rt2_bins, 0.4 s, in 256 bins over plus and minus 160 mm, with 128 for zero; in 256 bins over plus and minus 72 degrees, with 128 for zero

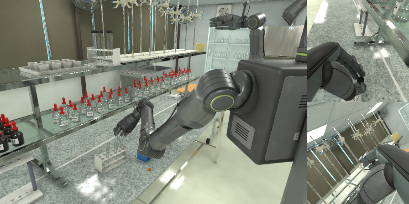R 725 8 860, 44 87 -24, 89 -38 25, 114, tips 18 -13 147, 25 124 148, 5 125 149, -15 125 145, -33 123 122. L 646 593 208, 46 41 -79, 76 -64 11, 14, tips 18 -38 148, 28 -67 150, 8 -71 149, -12 -48 78, -25 -46 71. Camera -455 572 793, 93 -17 -33, -17 -99 2

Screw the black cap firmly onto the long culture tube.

0 128 128 128 128 128 128 0 128 128 128 128 128 128 128 128 128 128 128 128 128 128 128 128 128 128 128 128 128 255 130 107 121 126 134 124 127 140 123 128 128 125 128 127 125
